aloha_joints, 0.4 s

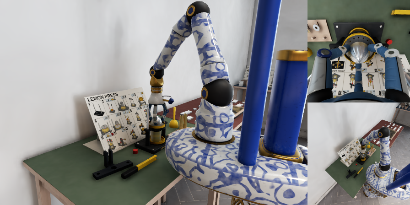R joints 51 24 24 126 -18 35 -58, 370 -176 139, -2 1 -100, 71 71 -1, 49, tips 0 -32 146, 29 17 146, -28 16 146. Torso joints 586. Base. Camera -20 778 493, 38 -89 -24, -92 -40 2
[0.885, 0.414, 0.427, 2.200, -0.307, 0.606, -1.019, 0.34, 0.000, -0.032, 0.146, 0.029, 0.017, 0.146, -0.028, 0.016, 0.146, 0.586, 0.000, 0.000, 0.000]

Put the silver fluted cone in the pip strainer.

[0.875, 0.428, 0.416, 2.204, -0.320, 0.587, -1.008, 0.24, 0.000, -0.023, 0.143, 0.016, 0.010, 0.142, -0.015, 0.008, 0.142, 0.586, 0.000, 0.000, 0.000]
